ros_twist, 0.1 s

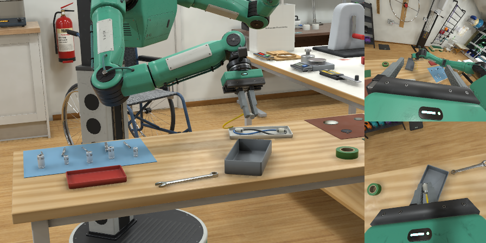R 619 -481 144, 36 -47 -80, -80 -61 0, 13. L 572 20 514, -1 -98 -21, -97 -5 24, 110. Camera 1033 -1977 540, -37 89 -26, 93 37 -4

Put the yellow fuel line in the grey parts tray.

right_twist: {linear: {x: 0.011, y: -0.077, z: -0.003}, angular: {x: -0.01, y: -0.03, z: -0.77}}
right_gripper: {position: 0.000}
left_twist: {linear: {x: 0.000, y: 0.000, z: 0.000}, angular: {x: 0.00, y: 0.00, z: 0.00}}
left_gripper: {position: 0.110}
